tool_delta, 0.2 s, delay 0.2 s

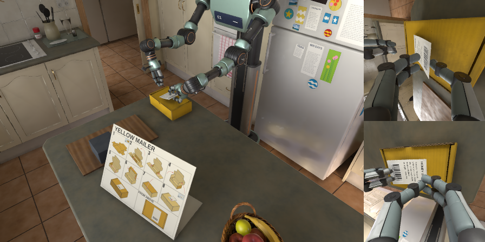R -165 805 1370, 27 90 -35, -55 44 71, 0, tips 0 -6 144, 12 2 146, -12 3 146. L -87 828 1268, -48 64 60, 39 77 -50, 16, tips 0 17 146, 12 -16 146, -12 -16 147. Base. Camera 942, -3 63 78, 100 4 0

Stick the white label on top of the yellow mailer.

R501501500500500500500t500502499i500500500m500499500 L500509504500500500500t500501500i500500500m500501500 B500500500
